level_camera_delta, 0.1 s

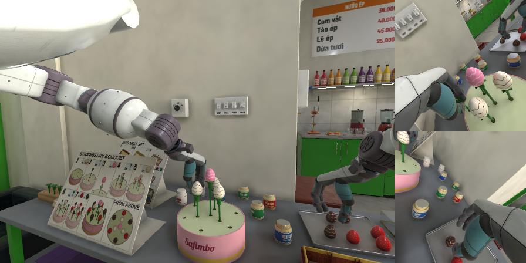R 428 325 591, 0 100 1, -28 -1 96, 44, tips 21 25 153, 33 90 154, 9 90 155. L -17 265 660, 0 100 8, -60 6 -80, 1, tips 21 -47 152, 33 -69 154, 9 -69 154. Base. Camera 417, 0 9 100, 100 2 0

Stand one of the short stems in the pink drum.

R500500500500500500499t500500500i500500500 L499505500500500500499t500487495i499507498m499507497 B500500500
